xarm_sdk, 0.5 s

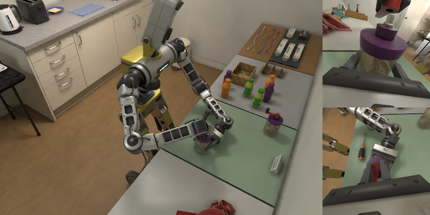R 427 -88 172, -10 67 -74, 96 25 9, 22. L 422 -93 54, -32 -93 -18, -94 33 0, 79. Base. Camera 701 -888 1079, -41 61 -68, 83 56 0
right.set_servo_cartesian([427.4, -87.8, 171.5, 173.1, -42.0, 109.0])
right.set_gripper_position(166)
left.set_servo_cartesian([421.9, -92.7, 54.1, -179.4, -79.6, -109.7])
left.set_gripper_position(612)
base.move(0.0, 0.0, 0.0)

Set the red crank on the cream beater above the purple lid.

right.set_servo_cartesian([425.7, -82.0, 165.6, 172.3, -43.7, 110.0])
right.set_gripper_position(0)
left.set_servo_cartesian([421.9, -92.6, 53.5, -179.6, -79.9, -109.5])
left.set_gripper_position(530)
base.move(-0.2, 0.0, 0.0)
